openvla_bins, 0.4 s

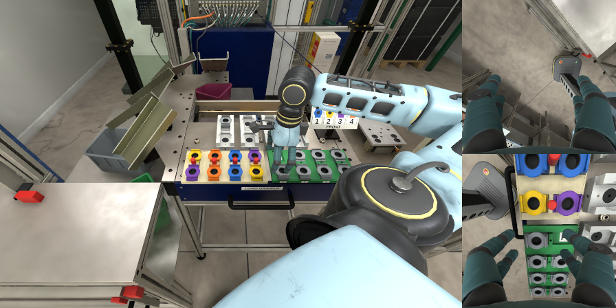R 136 9 565, 0 67 74, 0 -74 67, 71, tips 19 -44 131, 19 44 131, -19 43 131, -19 -43 131. L -530 174 -80, 0 67 74, 74 -50 45, 112, tips 19 66 131, 19 -66 131, -19 -66 131, -19 66 131. Base. Head -42 48. Camera 505, 0 -67 -74

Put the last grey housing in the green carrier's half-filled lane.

92 94 158 128 128 128 164 128 128 128 128 128 128 128 128 128 128 128 128 128 128 128 128 128 128 255 128 128 128 128 128 128 128 128 128 128 128 128 128 128 128 128 128
